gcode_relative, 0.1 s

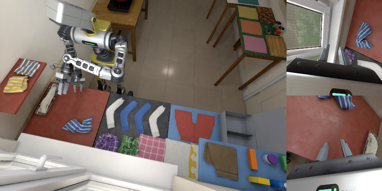R 352 -129 879, 64 0 -77, 59 -64 49, 39. L 516 -10 1210, 82 -8 -56, -56 5 -83, 30. Base. Camera 780 552 1980, -43 -9 -90, -24 97 2

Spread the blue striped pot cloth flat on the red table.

T2 G91 G1 X0.9 Y2.6 Z-9.8 A0.8 B1.2 C-1.5 S30.3
